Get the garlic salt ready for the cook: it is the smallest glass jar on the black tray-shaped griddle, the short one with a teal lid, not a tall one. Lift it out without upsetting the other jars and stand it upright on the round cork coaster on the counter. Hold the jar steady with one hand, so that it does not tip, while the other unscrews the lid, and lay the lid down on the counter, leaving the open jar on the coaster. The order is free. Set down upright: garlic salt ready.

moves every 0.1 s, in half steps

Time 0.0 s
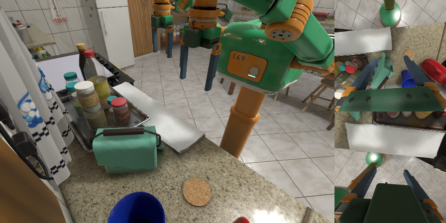C538 R499559422501600499433501574080e525511465 L524554351501600500568500426080e572513350

R503500500 L506500499
R502500501499502502500
R491502505496512502500
R473508512489526504500
R453518516482542506500e490544522
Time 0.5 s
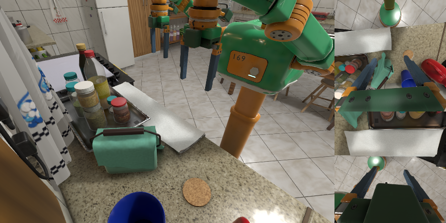C538 R496559423499600495440503580080e525513466 L524554351501600500568500426080e572513351

R437530521479558507500e484560523
R427544521479570504500e478574518
R423558510479574501500e471586507
R422570491481574498500e462588490 L506502499
R426576471487570497500e457586468
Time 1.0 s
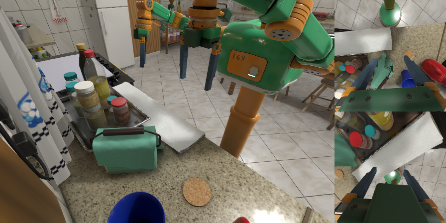C538 R475575425491597478502522598080e518533469 L524554351501600500568500426080e572513350

R429572451493564499500e453574450 Le500502503
R436556433497554503500e453554437
R443534421502544510500e455532425
R450516422506538515500e463520424
R457500429505530519500e473506435
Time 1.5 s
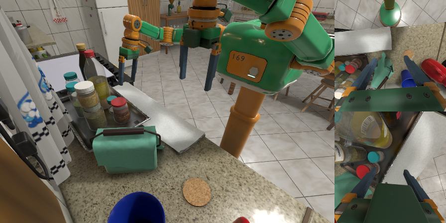C538 R460586409481597485539522589080e506546452 L524554351501600500568500426080e572512350

R467490442502522520500e480498445
R477486461502514517500e489496463
R491490480500508510500
hold
R503498500
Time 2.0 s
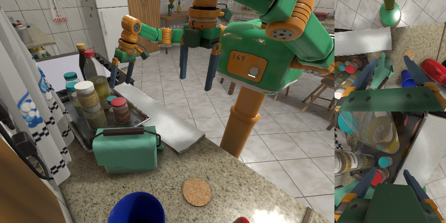C538 R455585400469595490547525585080e503546444 L524554351501600500568500426080e572512350

hold
hold
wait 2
R506498499
R507498501
hold
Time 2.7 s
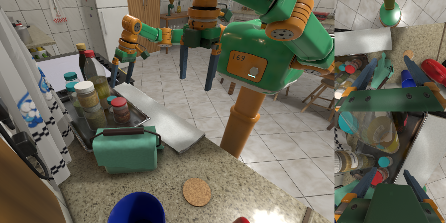C538 R455584400469595489547525585080e503546444 L524554351501600500568500426080e572512350

hold
hold
R492506481510502500480
R480516464517502501500
R471534459524504499500
R471546466528504500500
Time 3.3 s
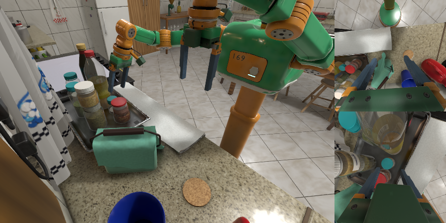C538 R451589394470596500549515586060e502545431 L524554351501600500568500426080e572512350

R477544484522502502500
R486538499
R492536507
R494532508
R497518503
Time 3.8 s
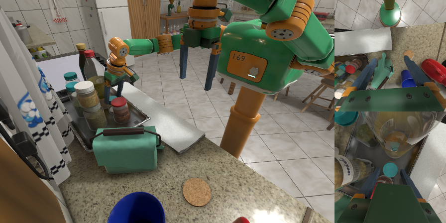C538 R446600393470595510549507587060e503547421 L524554351501600500568500426080e572512350

hold
hold
R504498501
hold
R505498504500502500460
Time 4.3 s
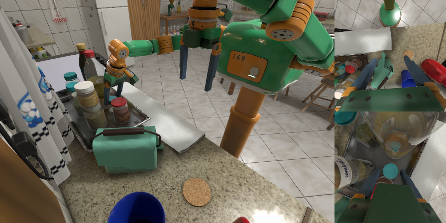C538 R446600393470595510549507587060e503547421 L524554351501600500568500426080e572512350

R504498501500502500460
R506500499500500500460
R506500499502500501490
R506500499500500500490
R504500501500500500490
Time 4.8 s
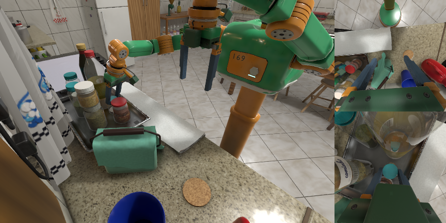C538 R446600393470595510550507586042e503547420 L524554351501600500568500426080e572512350

hold
hold
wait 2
R509480505 L514516496510490500500
R518458512 L526532490522478502500
R541448525 L541548484534464502500
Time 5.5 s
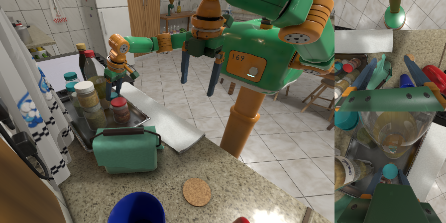C538 R447595394469595510550507587042e502546423 L527559349499599510575507434080e576512341

R566448535500498500500 L553556481544454502500
R591462527501490498500e501502572 L555562483549452503500
R606478511503484497500e505496561 L554562484547452502500
R613494493503480497500e504490539 L551564482548450500500
R613502483503478497500e502484522 L548564479548450500500
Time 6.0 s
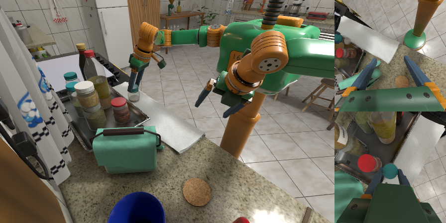C538 R472588397466594505538508592042e503546441 L540575345483586549594529483080e599524314

R612506472502476494500e499480502 L547564476548452500500
R610508462502476494500e495478481 L547562476547452502500
R604510450501476496500e491474460 L547562476547450502500
R600510442500474497500e491476441 L547562476546450501500
R594512434500474497500e495472429 L546562475546452501500
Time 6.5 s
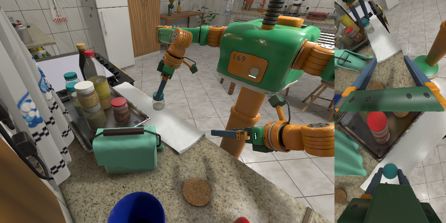C538 R499590384467594499516507598042e502540435 L552592338454558567588526539080e625542309

R590514429500474497500e502474414 L544560474547452502500
R586514425500476497500e510478408 L543562473547452502500
R586514425498476499500e521482404 L541560474544454499500
R587516424498474499500e528490407 L536550478537460499500
R586514425497474497500 L527538486526470500500
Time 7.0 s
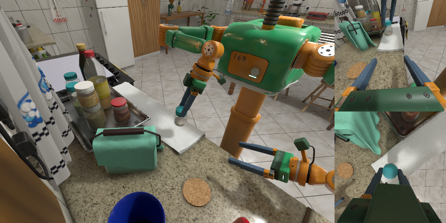C538 R522594365468594493494505600042e506535410 L562607331426531560564503577080e638552314

R586514425497474497500 L513520493513484500500
R586514425497474497500
R584514424497474497500
R582514427497476497500
R569512440497480497500
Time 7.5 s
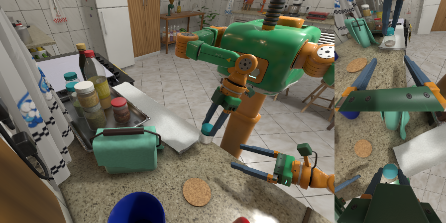C538 R544598345471595487473505596042e521538389 L563609330424529558560500580080e639554315

R552508457497484497500
R529504477
R511500493497496500500
hold
hold
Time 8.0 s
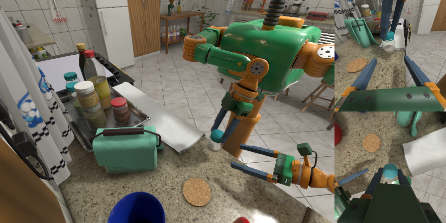C538 R549599340472595484468507594042e527539384 L563608330424530558561500580080e639554315

hold
hold
R499500504 L502500504
R497500507 L502500507
hold
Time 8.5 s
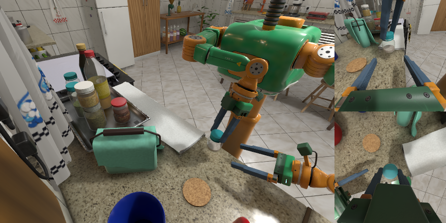C538 R548599341472595484468507594042e526539384 L563609331424530558561500580080e639554315

R499500504
L500498503
hold
hold
L484498513
L467496525
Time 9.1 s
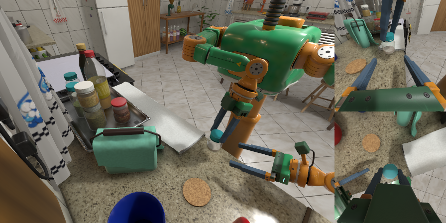C538 R549599341472595484468507595042e526539384 L561608332424529558561500580080e639554315

L451496535
L442496540
L446496539
L457496535
L466498529
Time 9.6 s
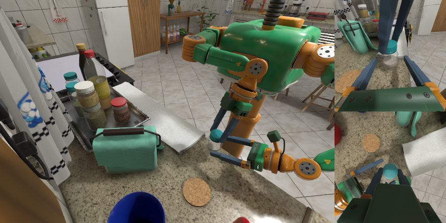C538 R548599341472595484468507595042e526539384 L548608341424530558561500579080e633557313

L473498524
L483500515
L495500506500500500460
L500500503500500500460
L500500503500500500460
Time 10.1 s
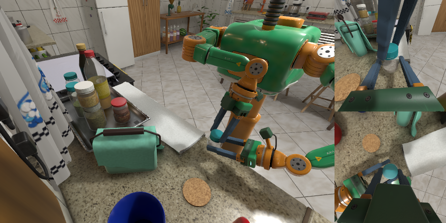C538 R548599341472595484468507595042e526539384 L545608343424529558561500579051e630559313

L500500503500500500460
R500500503500500500514 L500500503500500500490
L500500503500500500490
L500498503500500500490
hold
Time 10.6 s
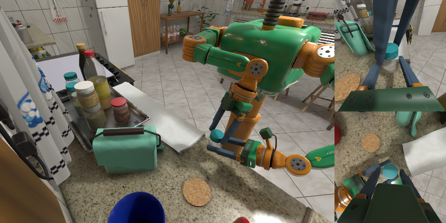C538 R548599341472595484468506595056e527539384 L545607343424529558561500579051e630559313

R500498503498502499500
R501498506501512493500
R501500506503526487500
R500500503503542480500
R500498503503554474500e497506500 L500500503
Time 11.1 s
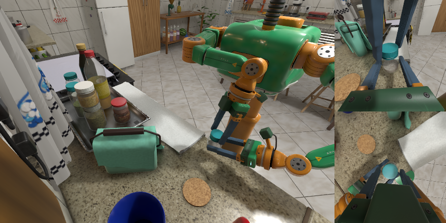C538 R549599341481598492492506599056e526540384 L545607343424529558561500579051e630559313

R502498504504560473500
R502500504503558474500
R502500504502548478500
R502498504501534483500
R501498506502518491500
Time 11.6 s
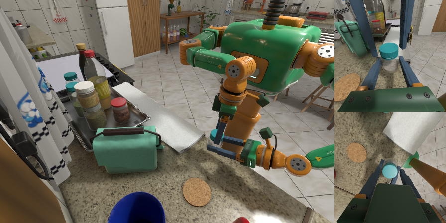C538 R549598341499600500533500594056e524542386 L545608343424529558561500579051e630558313

hold
hold
hold
R500500503497500500460
R500500503498500499460
R500500503500500500460
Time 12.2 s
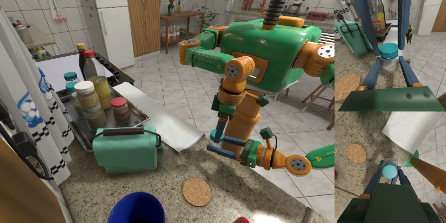C538 R549598341500600500536500593046e524542386 L545608343424529558561500579051e630558313

R502500504500500500490
R502500504500486500490
R501500506500460500490
R502500507503426500500
R501498506503396500500e501490498
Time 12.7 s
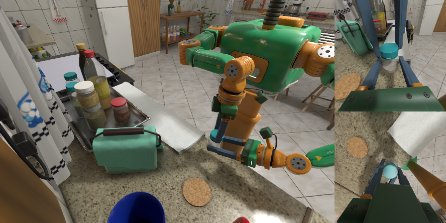C538 R549598341500600500511500599042e524543386 L545608343423529557559500581051e631559313

R502498504503380500500
R502498504502376501500
R502500504502378501500
R502498504501380498500
R502498504501380498500
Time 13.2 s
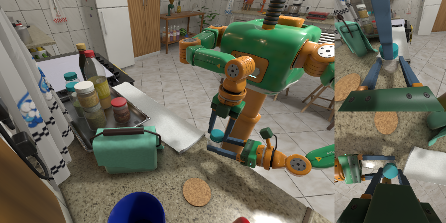C538 R549598341499600500422500563042e524541386 L545608343424529558561501579051e630558313

R502498504500380500500
R502498504500380500500e498490499
R502498504501378498500
R503498503501378498500
R503498503501380498500
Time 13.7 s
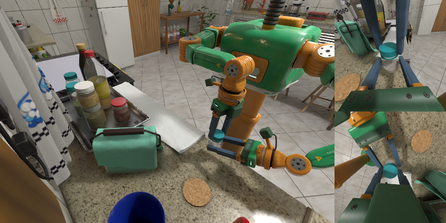C538 R548598341500600500414500449042e524540386 L545608343424530558561500579051e630558313

R503498503501380498500
R502498504500378497500
R502498504500378497500
R502498504501380498500e498496499
R502498504501380498500
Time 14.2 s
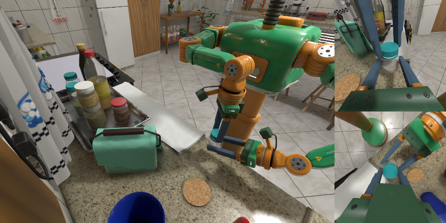C538 R548598341500600500507500400042e524540386 L545608343424529558561500579051e630558313

R502498504501380498500
R503498505501380498500
R503498505501380498500
R502498504501386498500e502492501
R502500504503400497500
